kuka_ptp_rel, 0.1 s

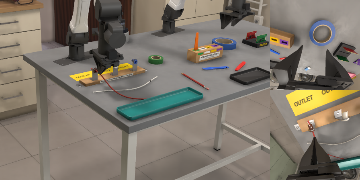R joints -24 22 93 70 90 -7, 337 -428 60, -7 3 -100, 30 95 1, 2. L joints 1 23 79 77 90 -2, 396 295 111, 3 0 -100, 5 100 1, 75. Camera 1415 -1437 644, -61 68 -40, 73 68 4

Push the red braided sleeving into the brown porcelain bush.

R: PTP_REL {A1 -0.21, A2 -1.17, A3 1.51, A4 -0.34, A5 0.00, A6 -0.21}
R: GRIP(0.0)
